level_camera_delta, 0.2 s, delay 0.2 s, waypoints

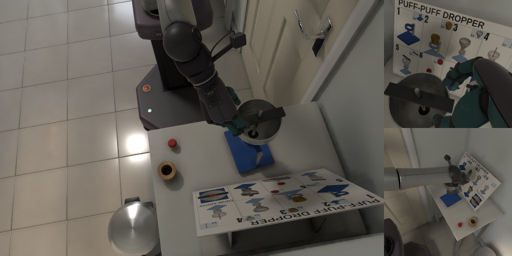R 79 663 325, 45 87 18, 18 11 -98, 48, tips 15 16 125, 23 78 125, 6 78 126, -10 40 66, -21 39 60. Base. Camera 1790, -5 92 40, 100 6 0

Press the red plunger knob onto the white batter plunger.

R380560520518555513499t500500500i500500500r500500500l501500499 B500500500
